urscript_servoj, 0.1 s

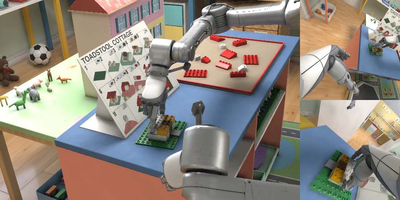R joints 63 53 -64 106 79 -51 0, 663 -109 48, 1 0 -100, 45 89 1, 62, tips 10 -3 134, 17 103 136, 7 48 68, -11 46 60. L joints 51 69 -41 75 -62 81 -157, 602 299 177, -53 -63 -57, -83 25 50, 104, tips 9 10 133, 25 -112 135, 6 -113 135, -11 -113 131. Torso joints 591. Base. Camera 719 974 716, -3 -88 -48, -100 7 -7
servoj([1.1030, 0.9323, -1.1131, 1.8464, 1.3757, -0.8953, -0.0010]) # right
rq_move(103) # right
set_thumb([0.010, -0.003, 0.134]) # right
set_index([0.017, 0.103, 0.136]) # right
set_middle([0.007, 0.048, 0.068]) # right
set_ring([-0.011, 0.046, 0.060]) # right
servoj([0.8900, 1.1985, -0.7141, 1.3047, -1.0794, 1.4177, -2.7381]) # left
rq_move(0) # left
set_thumb([0.009, 0.010, 0.133]) # left
set_index([0.025, -0.112, 0.135]) # left
set_middle([0.006, -0.113, 0.135]) # left
set_ring([-0.011, -0.113, 0.131]) # left
set_torso([0.591])
set_base([0.000, 0.000, 0.0000])

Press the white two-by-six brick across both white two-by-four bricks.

servoj([1.0872, 0.9227, -1.1214, 1.8334, 1.3681, -0.8841, -0.0091]) # right
rq_move(141) # right
set_thumb([0.010, 0.032, 0.134]) # right
set_index([0.018, 0.071, 0.137]) # right
servoj([0.8937, 1.1952, -0.7162, 1.2982, -1.0801, 1.4209, -2.7392]) # left
set_torso([0.590])
set_base([0.000, 0.000, 0.0003])
